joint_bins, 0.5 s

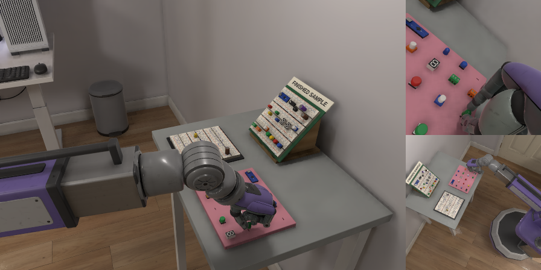R joints -3 96 94 10 -60 -16, 723 74 838, 0 0 -100, 96 29 0, 0, tips 15 38 122, 16 59 122, 7 33 77, -8 29 69, -17 31 60. Torso joints 480. Camera 597 -387 1379, 5 83 -56, 100 -7 -1

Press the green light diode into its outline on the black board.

128 129 129 128 127 128 0 128 127 128 128 128 128 128 129 130 128 129 130 128 128 130 128
